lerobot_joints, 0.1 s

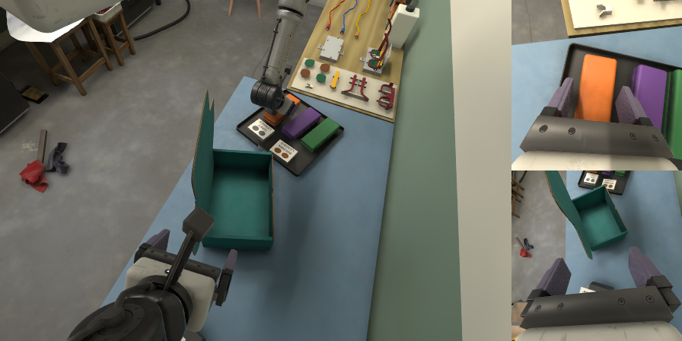R joints 28 63 -73 124 -90 48 -71, 252 -175 317, -26 67 -70, 93 36 0, 94. L joints -8 45 -74 83 -8 -81 -12, 67 433 39, 5 71 -71, 100 -7 0, 69. Torso joints 683. Base. Camera 358 -226 723, -26 46 -85, 80 59 8
{"right_j1.pos": 27.7, "right_j2.pos": 63.1, "right_j3.pos": -72.7, "right_j4.pos": 124.0, "right_j5.pos": -89.8, "right_j6.pos": 48.4, "right_j7.pos": -70.8, "right_grip.pos": 100, "left_j1.pos": -8.2, "left_j2.pos": 45.2, "left_j3.pos": -73.7, "left_j4.pos": 83.5, "left_j5.pos": -8.5, "left_j6.pos": -81.5, "left_j7.pos": -12.4, "left_grip.pos": 73, "t1.pos": 682.6, "forward.pos": 0.0, "left.pos": 0.0, "turn_left.pos": 0.0}

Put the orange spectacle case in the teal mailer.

{"right_j1.pos": 27.7, "right_j2.pos": 63.1, "right_j3.pos": -72.7, "right_j4.pos": 124.0, "right_j5.pos": -89.8, "right_j6.pos": 48.4, "right_j7.pos": -70.8, "right_grip.pos": 100, "left_j1.pos": -8.2, "left_j2.pos": 45.1, "left_j3.pos": -73.7, "left_j4.pos": 83.2, "left_j5.pos": -8.5, "left_j6.pos": -81.3, "left_j7.pos": -12.3, "left_grip.pos": 73, "t1.pos": 682.6, "forward.pos": 0.0, "left.pos": 0.0, "turn_left.pos": 0.0}
